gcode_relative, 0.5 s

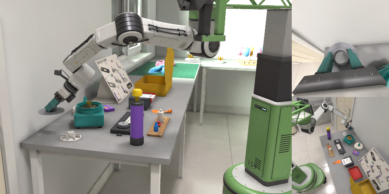R 969 -212 138, 65 -31 -70, -42 -91 0, 49. Base. Camera 989 1175 537, -31 -92 -26, -95 32 1

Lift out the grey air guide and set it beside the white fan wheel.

G91 G1 X31.4 Y16.9 Z-90.7 A0.0 B0.1 C1.6 S39.0
